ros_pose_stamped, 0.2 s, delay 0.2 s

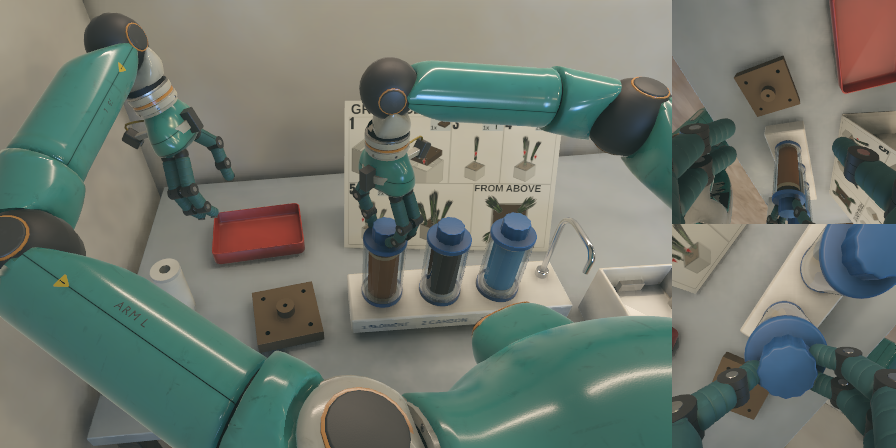R 403 112 210, -1 -1 -100, -84 -53 1, 32, tips 0 -24 145, 12 27 146, -12 24 146. L 474 361 271, -11 -31 -94, 94 -35 0, 74, tips 0 46 146, 12 -45 146, -12 -45 146. Base. Camera -93 254 710, 72 -10 -69, -17 -99 -4
right_pose: {position: {x: 0.4030, y: 0.1124, z: 0.2095}, orientation: {x: 0.876, y: -0.482, z: -0.003, w: 0.005}}
right_gripper: {position: 0.0318}
right_thumb: {thumb_x: 0.0000, thumb_y: -0.0236, thumb_z: 0.1448}
right_index: {index_x: 0.0115, index_y: 0.0265, index_z: 0.1463}
right_middle: {middle_x: -0.0115, middle_y: 0.0241, middle_z: 0.1462}
left_pose: {position: {x: 0.4745, y: 0.3610, z: 0.2714}, orientation: {x: 0.811, y: 0.560, z: -0.137, w: 0.096}}
left_gripper: {position: 0.0739}
left_thumb: {thumb_x: 0.0000, thumb_y: 0.0463, thumb_z: 0.1458}
left_index: {index_x: 0.0115, index_y: -0.0447, index_z: 0.1465}
left_middle: {middle_x: -0.0115, middle_y: -0.0447, middle_z: 0.1465}
base: {forward: 0.0000, left: 0.0000, turn_left: 0.000}

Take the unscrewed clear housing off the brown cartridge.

right_pose: {position: {x: 0.4044, y: 0.1098, z: 0.2153}, orientation: {x: 0.962, y: -0.273, z: -0.005, w: 0.004}}
right_gripper: {position: 0.0168}
right_thumb: {thumb_x: 0.0000, thumb_y: 0.0051, thumb_z: 0.1319}
right_index: {index_x: 0.0115, index_y: 0.0008, index_z: 0.1374}
right_middle: {middle_x: -0.0115, middle_y: 0.0005, middle_z: 0.1374}
left_pose: {position: {x: 0.4747, y: 0.3599, z: 0.2711}, orientation: {x: 0.811, y: 0.560, z: -0.137, w: 0.095}}
left_gripper: {position: 0.0744}
left_thumb: {thumb_x: 0.0000, thumb_y: 0.0461, thumb_z: 0.1453}
left_index: {index_x: 0.0115, index_y: -0.0445, index_z: 0.1463}
left_middle: {middle_x: -0.0115, middle_y: -0.0445, middle_z: 0.1463}
base: {forward: -0.0001, left: 0.0000, turn_left: 0.000}
